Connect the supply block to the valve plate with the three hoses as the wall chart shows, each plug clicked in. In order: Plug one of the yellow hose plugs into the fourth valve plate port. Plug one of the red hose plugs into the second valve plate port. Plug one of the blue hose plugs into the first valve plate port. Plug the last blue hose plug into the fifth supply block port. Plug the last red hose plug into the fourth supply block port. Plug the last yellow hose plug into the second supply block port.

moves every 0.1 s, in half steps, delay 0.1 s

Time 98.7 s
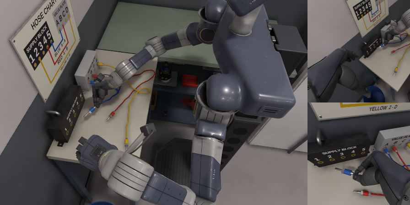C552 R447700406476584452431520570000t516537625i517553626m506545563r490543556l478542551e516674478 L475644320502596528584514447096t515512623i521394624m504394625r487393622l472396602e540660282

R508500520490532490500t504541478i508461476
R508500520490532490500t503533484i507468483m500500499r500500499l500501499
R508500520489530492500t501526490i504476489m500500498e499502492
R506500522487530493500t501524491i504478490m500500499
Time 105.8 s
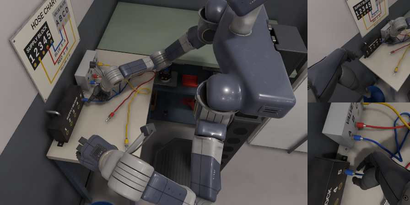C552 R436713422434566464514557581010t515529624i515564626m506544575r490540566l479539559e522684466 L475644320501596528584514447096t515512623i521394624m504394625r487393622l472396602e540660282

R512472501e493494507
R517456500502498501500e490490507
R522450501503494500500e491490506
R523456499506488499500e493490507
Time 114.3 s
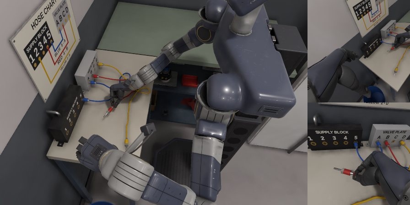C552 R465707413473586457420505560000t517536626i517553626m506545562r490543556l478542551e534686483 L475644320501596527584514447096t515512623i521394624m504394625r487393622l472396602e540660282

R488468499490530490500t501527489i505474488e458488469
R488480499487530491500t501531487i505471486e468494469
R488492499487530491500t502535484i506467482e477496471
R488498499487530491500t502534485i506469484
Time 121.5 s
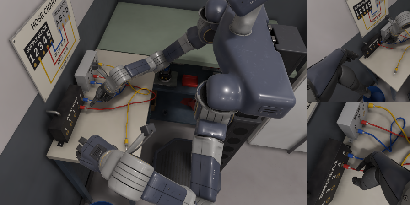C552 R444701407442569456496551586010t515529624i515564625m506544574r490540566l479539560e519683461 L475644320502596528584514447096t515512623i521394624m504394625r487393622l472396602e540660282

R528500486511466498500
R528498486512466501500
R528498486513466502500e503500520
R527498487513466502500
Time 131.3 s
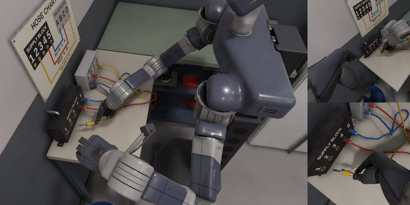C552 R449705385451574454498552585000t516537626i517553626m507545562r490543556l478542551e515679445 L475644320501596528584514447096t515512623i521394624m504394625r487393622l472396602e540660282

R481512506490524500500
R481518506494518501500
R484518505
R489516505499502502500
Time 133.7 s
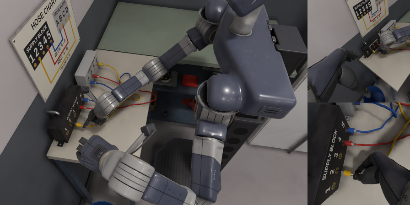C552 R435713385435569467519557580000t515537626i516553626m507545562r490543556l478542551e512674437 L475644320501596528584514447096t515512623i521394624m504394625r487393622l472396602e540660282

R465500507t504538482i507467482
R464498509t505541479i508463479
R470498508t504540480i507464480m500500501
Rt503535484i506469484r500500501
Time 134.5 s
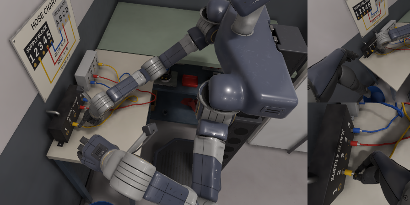C552 R432713386436569467520557580000t515538626i516554626m506544565r490542558l479541553e511671435 L475644320501596528584514447096t515512623i521394624m504394625r487393622l472396602e540660282

R498498506t501521493i503481493m500500502r500500501l500500501
R512496504t501517495i503485495m500500502r500499502l500500502
R508498503t500519493i500485494l500499502
Rt501520494i498486494
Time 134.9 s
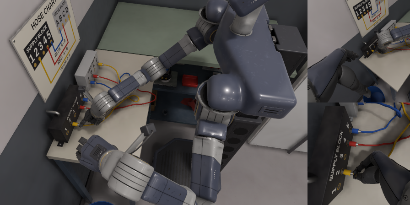C552 R432713386435568467519557580000t513539626i519551626m506544568r490541560l478540555e512673436 L474644320502596528584514447096t515512623i521394624m504394625r487393622l472396602e540660282

R509500501t503521493i500484493
Rt504522493i501482493
Rt502523492i499482492
Ri498482492
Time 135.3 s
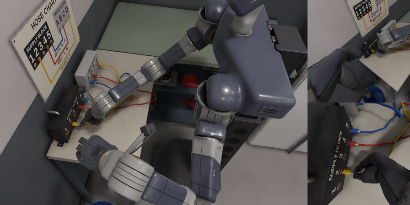C552 R433712386434568467519557580000t513540626i519551626m506544568r490541561l478540555e512673436 L475644320501596528584514447096t515512623i521394624m504394625r487393622l472396602e540660282

Rt503512496i499491496m500500502r500500501l501500501
Rt504491499i499512500m500500504r500499503l501499502
Rt504479499i498525500m500500505r500498503l500499504
Rt504476499i499527500m500500504r500499503
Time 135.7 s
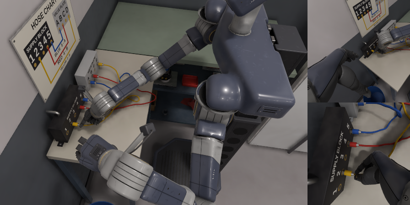C552 R433713386435568467520557580006t514532625i516562626m506544572r490540563l479539557e512674436 L475644320502596528584514447096t515512623i521394624m504394625r487393622l472396602e540660282

Ri499518499r500500502l500500502
Rt500493499i500505499r500501502
Rr500501502
Ri500499501r500501502
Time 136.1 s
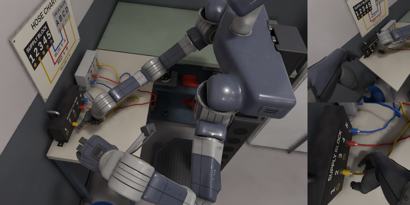C552 R433713386435568467519557580030t515516624i515578625m506544574r490540566l479539559e512674436 L475644320501596528584514447096t515512623i521394624m504394625r487393622l472396602e540660282

hold
hold
R504494501r499500501
R507488500
R512472501
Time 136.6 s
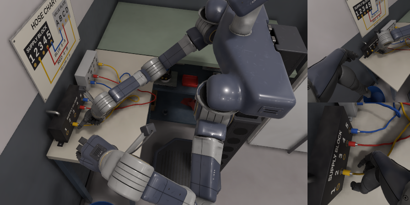C552 R434712386435568467519557580030t515516624i515578626m506544574r490540567l479539559e512674436 L475644320501596528584514447096t515512623i521394624m504394625r487393622l472396602e540660282

R519456501r500500499
R526444499501494498500
R534440497504488498500e491492509
R544446497506480495500e492496514
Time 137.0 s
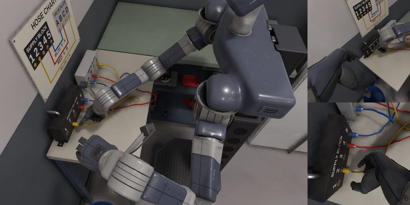C552 R438702385437569465517557581030t515516624i515578626m506544574r490540567l478539559e511673438 L475644320502596528584514447096t515512623i521394624m504394625r487393622l472396602e540660282

R552454496507474493500e496500512
R556460494509470494500
R558462495510468493500
R557462497509468491500
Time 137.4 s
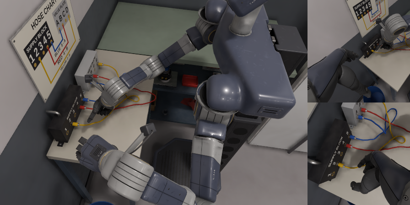C552 R450692384448574458502551586030t515516624i515578626m506544574r490540566l478539559e511674441 L475644320502596528584514447096t515512623i521394624m504394625r487393622l472396602e540660282

R552464496507470493500
R544470495506476495500e488486506
R531478495506484495500e469464522
R517490500504492498500e472466522
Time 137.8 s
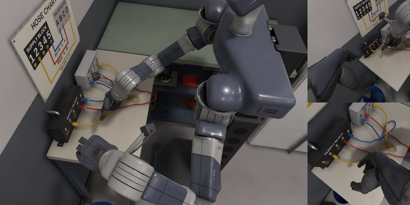C552 R461685382461579452487546588030t515516624i515578626m506544574r490540566l478539559e507670444 L475644320501596528584514447096t515512623i521394624m504394625r487393622l472396602e540660282

hold
hold
hold
hold
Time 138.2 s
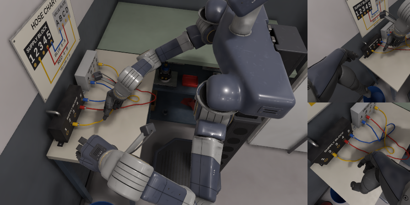C552 R462685382462580453485545588030t515516624i515578626m506544574r490540566l478539559e506668445 L475644320502596528584514447096t515512623i521394624m504394625r487393622l472396602e540660282

hold
hold
hold
hold
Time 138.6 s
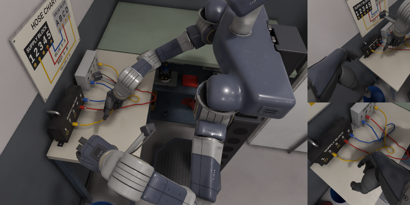C552 R462685382462580453485545588030t515516624i515578626m506544574r490540566l478539559e506668445 L475644320501596528584514447096t515512623i521394624m504394625r487393622l472396602e540660282

R503498502
hold
hold
hold
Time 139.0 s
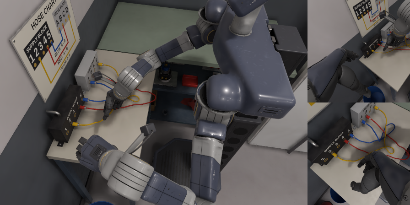C552 R462685382462580453485545588030t515516624i515578626m506544574r490540566l478539559e506668445 L475644320501596528584514447096t515512623i521394624m504394625r487393622l472396602e540660282

done
